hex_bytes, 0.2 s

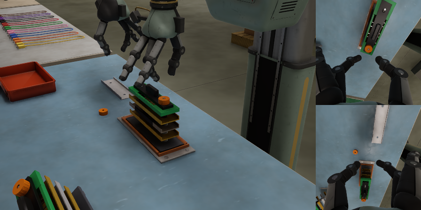R -130 305 998, 0 100 -1, 77 1 64, 38, tips 0 -29 145, 23 96 135, 0 27 146, -23 102 129. L 10 288 753, -1 100 0, 70 1 72, 33, tips 0 27 145, 23 -103 129, 0 -25 147, -23 -100 132. Base. Camera 488, -1 45 90, 100 1 0

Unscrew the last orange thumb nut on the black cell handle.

800800800800800800B178008008008008008008008008008008008007FB7FC86F7FD80088FBBB800800800800800800800800800800800800800800800
